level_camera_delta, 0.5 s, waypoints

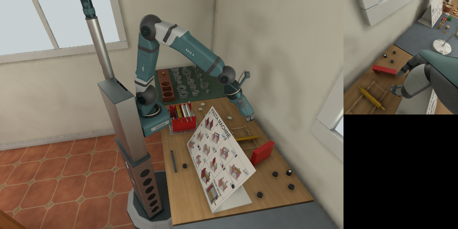R 308 560 671, 33 84 43, 30 34 -89, 17, tips 15 25 124, 15 69 125, 6 44 74. Base. Camera 865, -5 62 78, 100 8 0

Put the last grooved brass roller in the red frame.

R566676571511494511501t500500500i500500500m500500500 B500500500
